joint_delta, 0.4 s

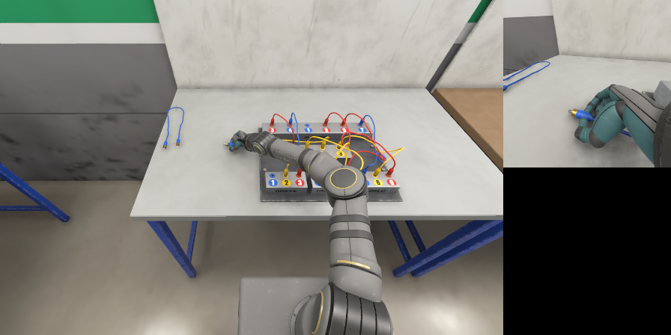R joints 20 84 67 65 93 -17 -107, 678 246 1, 6 69 -72, 100 -9 0, 4, tips 14 26 90, 16 47 91, 5 37 60. Torso joints 523. Base. Head 0 50. Camera 17 159 651, 64 0 -77, 0 -100 0

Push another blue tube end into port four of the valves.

R518454535526532455487496t501505498i500495498m500500496 B500500500
